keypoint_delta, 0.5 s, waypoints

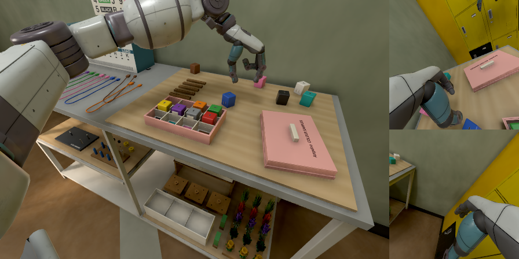R 704 131 -84, 0 100 0, 64 0 77, 119, tips 21 -14 152, 30 130 154, 6 130 155. L 181 252 601, 8 100 -3, -99 9 12, 31, tips 21 -22 153, 22 -94 155, 8 -54 92. Base. Head 40 39. Camera 379, 0 63 78, 100 0 0

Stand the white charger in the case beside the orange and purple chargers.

R500500499500500501500500501 L690500567489500491496503530t500500500i500500500m500500500 B500500500 E499500
